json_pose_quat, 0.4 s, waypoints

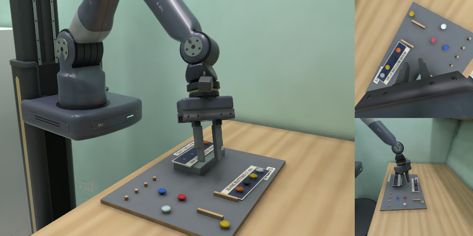R 585 -91 71, 30 -23 -93, -60 -80 0, 26. Camera 934 -668 355, -58 76 -29, 80 61 2
{"arm": {"position": [0.585, -0.091, 0.071], "rotation": [0.062, 0.931, -0.309, 0.182], "gripper": 0.026}}

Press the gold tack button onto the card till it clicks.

{"arm": {"position": [0.674, -0.188, 0.049], "rotation": [0.113, 0.876, -0.392, 0.258]}}
